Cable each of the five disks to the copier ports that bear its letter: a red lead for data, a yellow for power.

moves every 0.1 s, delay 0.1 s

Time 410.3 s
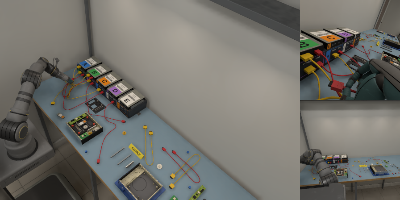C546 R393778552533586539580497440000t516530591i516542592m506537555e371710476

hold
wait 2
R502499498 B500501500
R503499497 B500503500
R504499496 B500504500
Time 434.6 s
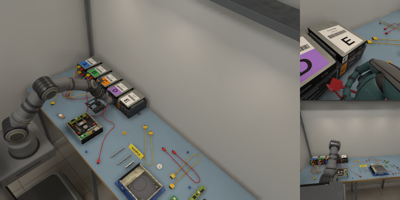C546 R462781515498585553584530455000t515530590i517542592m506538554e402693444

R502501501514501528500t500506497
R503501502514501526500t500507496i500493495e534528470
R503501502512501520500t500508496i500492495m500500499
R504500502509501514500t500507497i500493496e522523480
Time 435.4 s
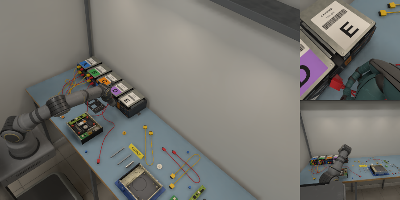C546 R463781516468565569563569464000t515530591i517542592m506538553e418705431

hold
Rm500500501
hold
hold
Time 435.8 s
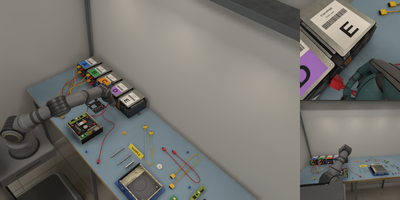C546 R463781516468565569562570464000t515530591i516542592m506538554e418706431

R500500500501500503500
R500500500503500507500e509512493
R500500500506499514500e517525486
R500500500509499520500e522538481
R500499500510499521500e522542481
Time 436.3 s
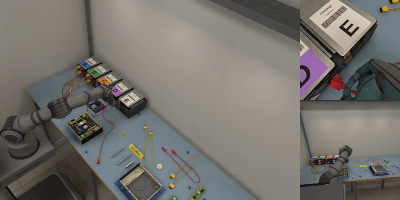C546 R462781517464561571558573466000t515530591i516542592m506537554e420708430

R501499500510500519500
R501499499507500513500
hold
R500499500
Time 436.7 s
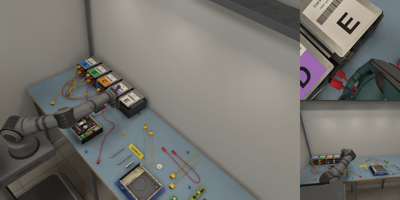C546 R462781517453546575543587474000t515530591i516542592m506537554e425719425

hold
hold
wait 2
R501500500
R502500501
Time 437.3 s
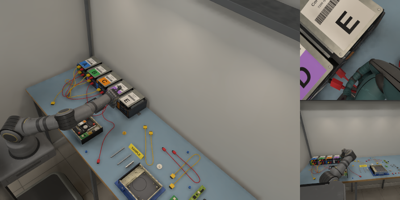C546 R462780517452544576540588475000t515530591i516542592m506537554e426720424

R503500502
R503500503
R503499503
R503499503500502500500
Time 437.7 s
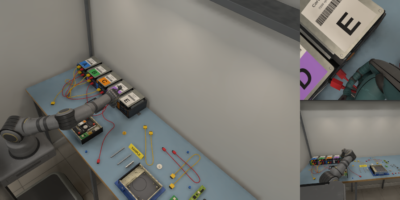C546 R463780517452544576540588475000t515530591i516542592m506537554e426721425

R502498502500504500500
R500498501500509500500
R498498501500515500500t500505498i501494497
R497498502500520500500t500506497i501494496m500500499
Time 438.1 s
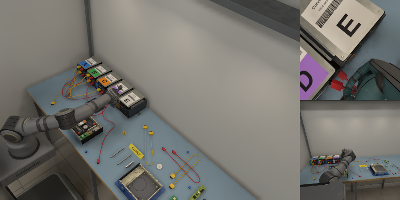C546 R463780518454544578539588474000t515530590i516542592m506537554e426721425

R495498503500523500500i502493496
R494498504500524500500t501507496i501493495
R494499505499522501500t501508496i501492495
R496499506m500500499
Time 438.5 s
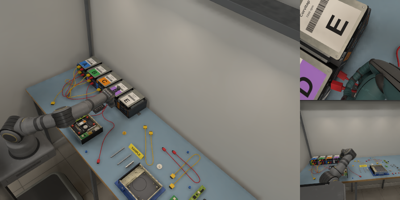C546 R462780519472544585533588466000t514531590i516542591m506537553e424714423

R499499506
R500499506
R501499505499500501500
R502499504
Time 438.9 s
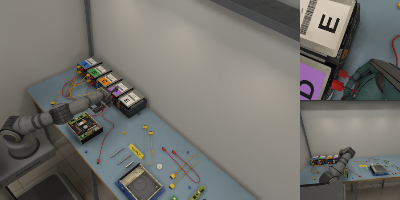C546 R461780520482544588527588461000t514531590i516542591m506537553e422711425

hold
R503499502500500500500
hold
hold
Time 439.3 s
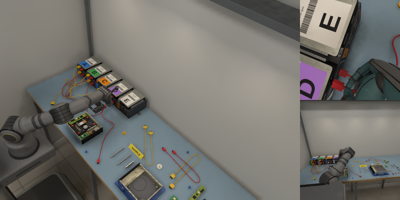C546 R461780520482545588527588461000t514531590i516542591m506537553e422711425

hold
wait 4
R501500501
R499500499
R498500497
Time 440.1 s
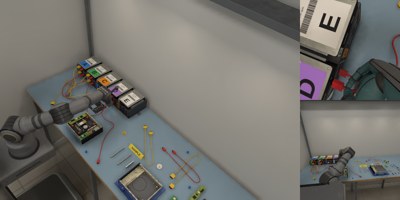C546 R461780520482545588527588461000t514531590i516542591m506537553e422711425

R497499496
hold
Rt501507497
R499500499t501505498i501495497
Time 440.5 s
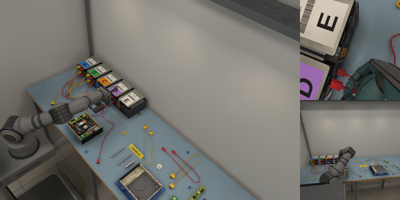C546 R460780519482545588527588461000t514531590i516542592m506537553e422710424

Rt501504498i501496497m500500501
hold
Rm500500502
hold
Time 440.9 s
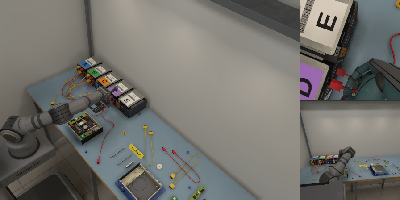C546 R460780519482545588527588461000t515530590i517542592m506537553e421710424

R500499500500499500500
R501500499500496500500
R502500497500492500500
R504501495500484500500
R506501494499478501500
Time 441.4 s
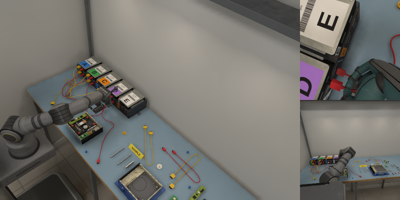C546 R460780519479545587528588462000t515530590i517542591m506537555e422711424

R507501495499478501500
R506501496499481501500
R504501498500488500500
hold
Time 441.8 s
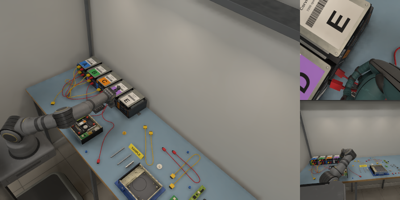C546 R461780517461545580535588467000t515530590i517542591m506537555e425717424

hold
hold
hold
R500499500497499498500
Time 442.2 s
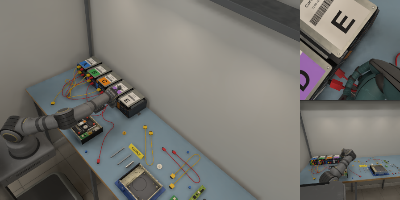C546 R462780517457545578537588470000t515530590i517542591m506537555e425719424

R500499500494499495500
R500497500487498489500
R500496500482498484500
R499495501477497479500
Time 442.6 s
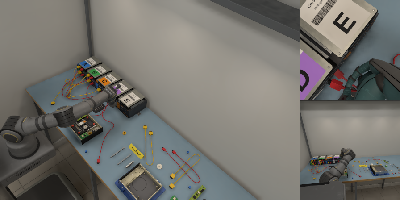C546 R462780517459553574542583464000t515530590i517542591m506537555e425717426

R499494502476497475500
R499494502475497473500
R498494502475497472500
R499494502476498471500i500495497
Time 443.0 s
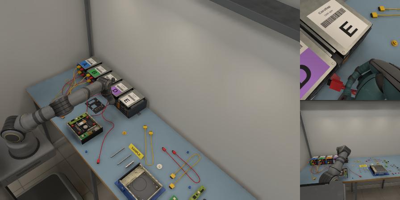C546 R462780517473578556561559448000t515530590i517542591m506537555e419709435

R498495502476498471500t500505498m500500499
R498495502478499470500
R498496502478499470500
R498497501479500469500
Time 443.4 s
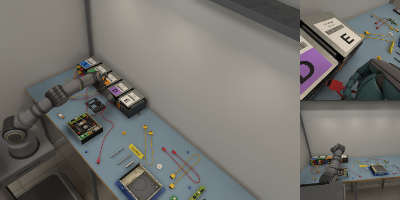C546 R462779517498594535575524439000t514530591i516542592m506537554e412704445

R498497502480500469500
R497497501481501468500t501506497i501494496
R497498502483501469500t501507497i501493496m500500499
R497498501486501472500t501508496i501492495
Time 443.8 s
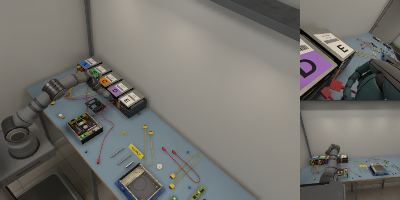C546 R462779516528595514577487437000t515530591i518542592m506537554e406704455

R498499501489500477500t500507497i499494496
R499499501493500485500t500505498i499495497
Rt500504498i500496497m500500501
hold
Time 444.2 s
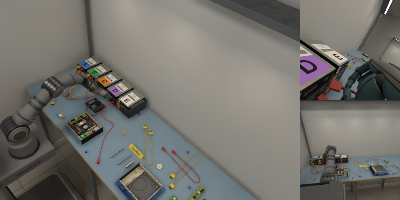C546 R462778516549587504571462440000t514530591i516542592m506537553e402708463

hold
hold
Rm500500501
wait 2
R501499499m500500501
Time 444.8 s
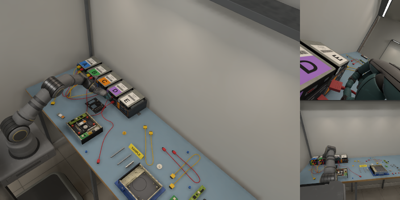C546 R462778517551586503570461440000t515530591i517542592m506537554e401709464

R502498500
R503498500
R504498501m500500501
R504499502t500503499i500496498
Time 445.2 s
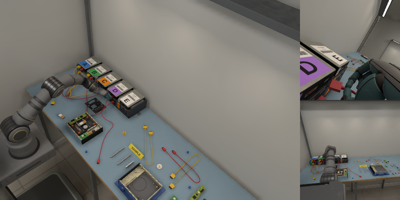C546 R463778517551586503570461440000t515530591i517542592m506537555e402709464

R504500502
hold
R502501500
hold
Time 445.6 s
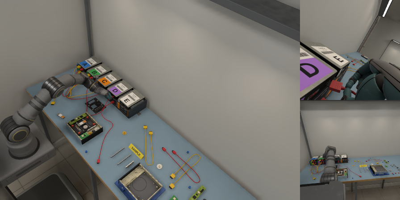C546 R464778517551586503570461440000t514530591i516542592m506537556e402709464

Rm500500501
R501500500
hold
hold
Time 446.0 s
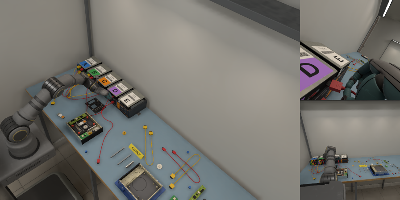C546 R464778517551586503570461440000t514530591i516542592m506537557e402709464

hold
hold
R501499500500499500500
R502499501
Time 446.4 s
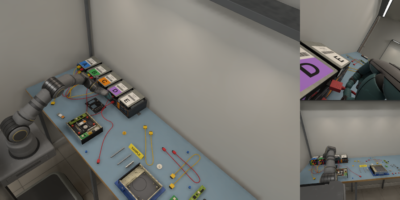C546 R464778517551586503570461440000t514530591i516542592m506537557e402710464

R503499501500497501500
R503500501500496501500
hold
R502500501t501504498i501496497
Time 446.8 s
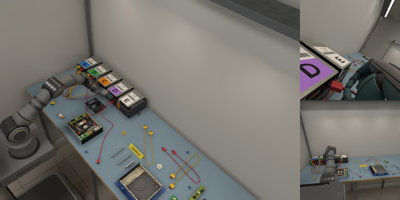C546 R465778518550586504572461442000t514530591i516542592m506537557e402709464

Rt501505498i501495497m500500499
Ri501495496
Rt501506497i501494496m500500498
Rm500500498
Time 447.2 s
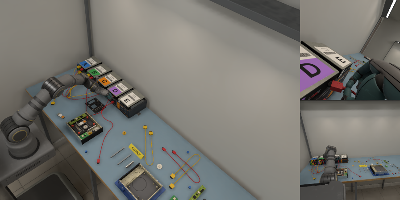C546 R465778518550586505573461443000t514531591i516542592m506537556e402709463

Rt501506497m500500498
R502500502m500500498
R502500503
R503500504
R503500504
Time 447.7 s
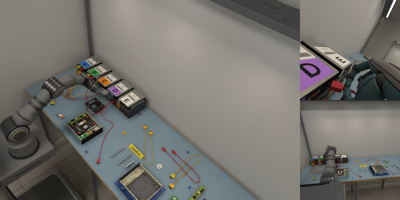C546 R465778518550586505573461443000t515531591i519541592m506537553e402709463

hold
hold
hold
R503500503
R504500504
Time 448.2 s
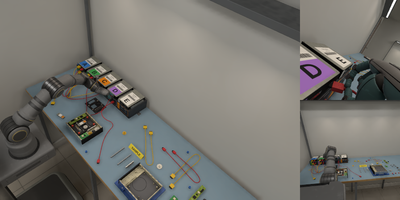C546 R465778518550586505573461443000t513531590i519541591m506537553e402709464

hold
R504501505
hold
R502501505
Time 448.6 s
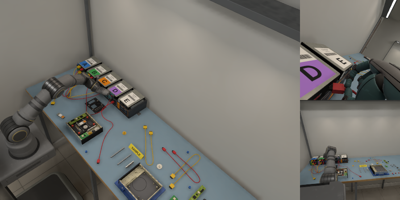C546 R466778518550586505572461443000t513531590i519541591m506537553e402710464

hold
hold
R501502505503499503500
R501503505506499507500
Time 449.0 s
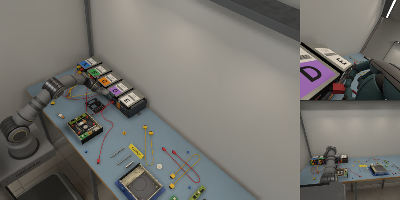C546 R466777518550586505572461443000t513531590i519541591m506537553e402710464

R502504504511499512500
R502504504515500516500
R502503504516500516500
R501502505514500514500
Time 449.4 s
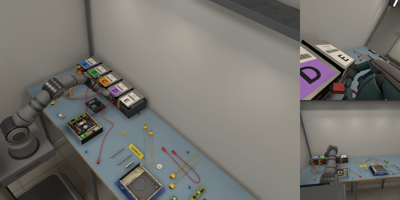C546 R466778518540590514576476440000t513531590i519541591m506537553e404707460

R501501505
hold
hold
hold
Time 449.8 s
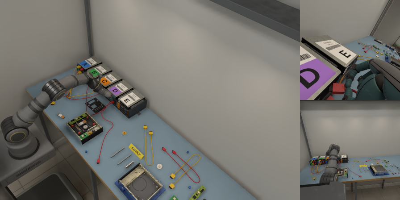C546 R466779518532592523578489438000t513531590i519541591m506537553e406705456

hold
R498501504t503507497i499493496
R496501502
R495500500t503508496i500492495
R495500498
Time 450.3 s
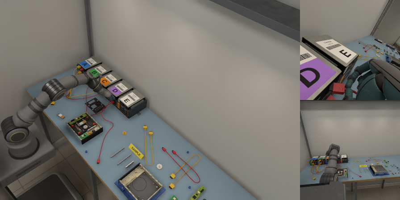C546 R466779518531592524578489438000t512531590i517541592m506537553e406705456

R496500497
hold
Rt504506497i501494496
Rt504504498i501496497
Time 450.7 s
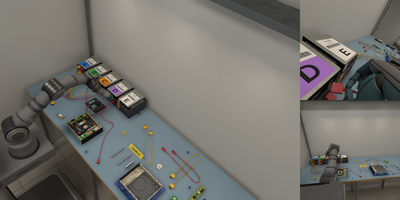C546 R464779518531592524578489438000t511531590i516541592m506537553e405703455

Rm499500501
hold
hold
R500499499501501503500m500500501
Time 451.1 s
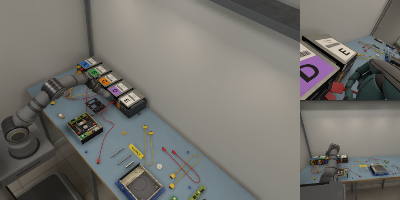C546 R464779518531592524578489438000t512531590i517541591m505537554e405703455

R500499499502502507500
R500500498504505513500
R500501497506508519500
R501501496508510522500
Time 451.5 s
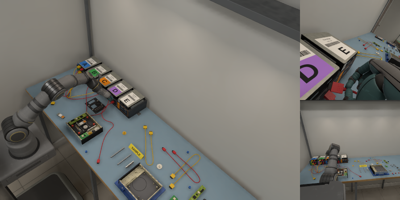C546 R464779518527593524577494437000t512531590i517541591m505537554e406703454

R501501496510511524500
R501500497509510520500
R501500498508508516500
hold
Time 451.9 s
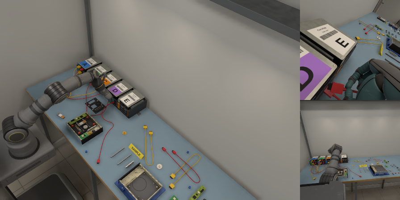C546 R463780517508595531569517429000t512531590i517541591m505537554e410706451

hold
R500500500501501502500
hold
hold
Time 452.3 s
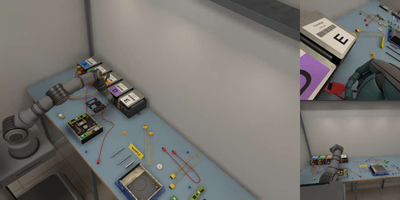C546 R463780517502594535564525427000t512531590i517541591m505537554e412707450

hold
R501500499501500504500
R501500499503500508500
R502500498507500516500
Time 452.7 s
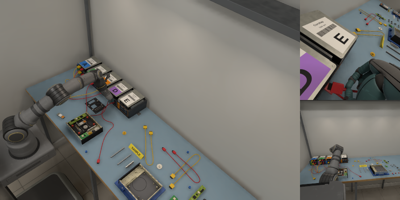C546 R463780517500594535563527427000t512531590i517541591m505537554e412707450

R502501499511500524500
R503501498515501530500
R503502498516501533500
R503501498515502530500
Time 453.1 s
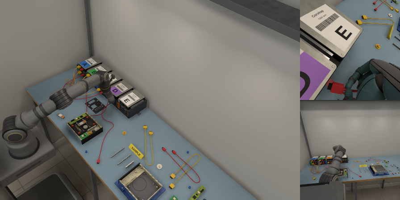C546 R463780517479587545554548431000t512531590i517541591m505537554e416711447

R502501499513502525500
R501500499509502516500
hold
hold
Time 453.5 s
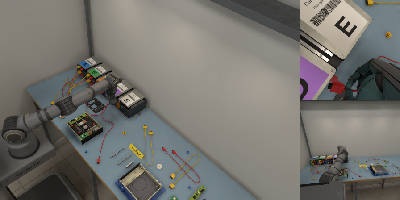C546 R463780517460573556538568438000t512531590i517541591m505537554e421719444

hold
hold
R500500500502500505500
R500500500504500509500
R500501500507501514500
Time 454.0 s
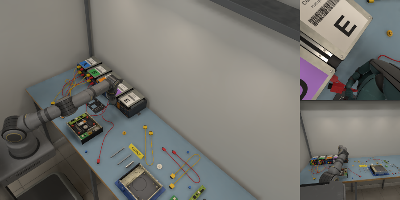C546 R463780517459571557537570439000t512531590i517541591m505537554e421720444

R500501500508501516500
R500501500507501513500
hold
hold
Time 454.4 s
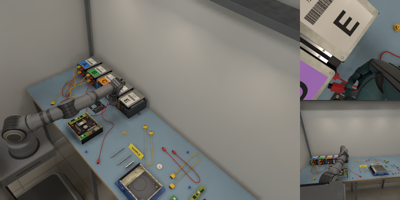C546 R463780517450560562525579444000t512531590i517541591m505537554e423725445

hold
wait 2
R500499500
R501499501
R502498501
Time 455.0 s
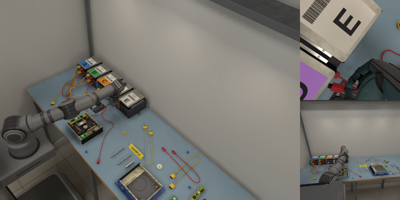C546 R462780517448558563523580445000t512531590i517541591m505537554e423727445

R503499502
R503499502
R503499503
R502499502500501500500
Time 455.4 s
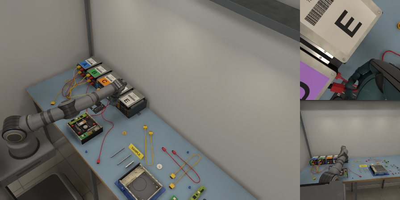C546 R463780518448558563523580445000t512531590i517541591m505537554e422728447

R502498502500504500500
R501498501500510500500t504505498i501495497
R500498500500516500500t504506498m500500499e506488478
R498498501500522500500t504507497i501493496
